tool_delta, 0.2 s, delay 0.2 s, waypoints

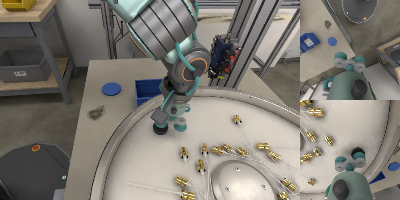R 67 343 261, 0 100 1, -98 0 22, 40. L -382 148 685, 0 100 0, -80 0 60, 40. Camera 594, 3 70 71, 100 -4 0

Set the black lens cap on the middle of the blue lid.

R500501523500500500500 L500501500
